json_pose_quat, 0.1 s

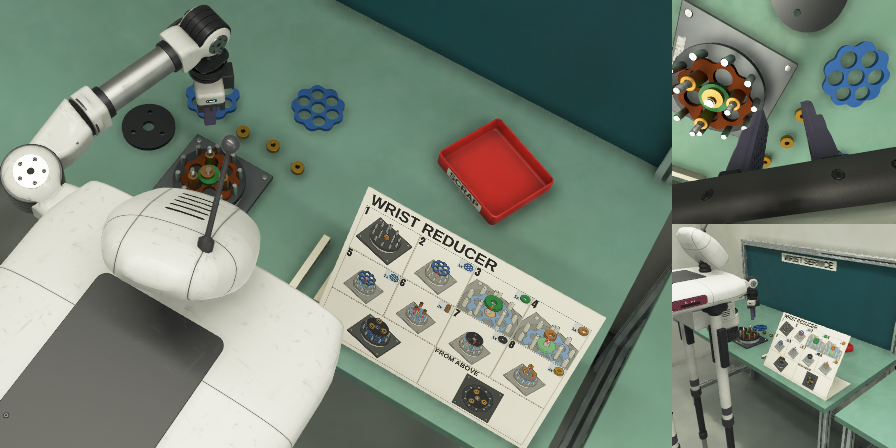R 619 272 127, 0 0 -100, 75 66 0, 34. Base. Camera -302 -385 1791, 44 18 -88, 50 -86 7
{"arm": {"position": [0.619, 0.272, 0.127], "rotation": [0.000, 0.414, 0.910, 0.003], "gripper": 0.034}, "base": [0.000, 0.000, 0.000]}

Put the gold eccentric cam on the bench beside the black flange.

{"arm": {"position": [0.573, 0.246, 0.125], "rotation": [-0.001, 0.329, 0.944, -0.002]}}
